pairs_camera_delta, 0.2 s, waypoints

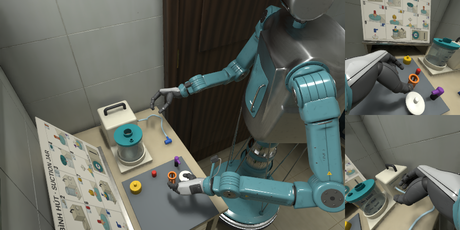R -73 -29 1118, -52 84 -14, -80 -43 42, 30, tips 15 24 124, 21 70 125, 4 70 126. L 20 250 936, -38 -1 92, 87 -34 36, 34, tips 15 -13 124, 16 -80 125, 6 -44 74. Base. Camera 1687, 1 -71 -70

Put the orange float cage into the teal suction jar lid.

R: position x=+0 y=+0 z=+0 rotation rx=+0.2 ry=-0.3 rz=+0.0 grip=+1 thumb thumb_x=+0 thumb_y=+0 thumb_z=+0 index index_x=+0 index_y=+0 index_z=+0 middle middle_x=+0 middle_y=+0 middle_z=+0 | L: position x=-16 y=-2 z=+34 rotation rx=-0.6 ry=+0.6 rz=+0.0 grip=-5 thumb thumb_x=+0 thumb_y=-4 thumb_z=+0 index index_x=+0 index_y=+4 index_z=+0 middle middle_x=+0 middle_y=+0 middle_z=+0 | base forward=+0 left=+0 turn_left=+0.0
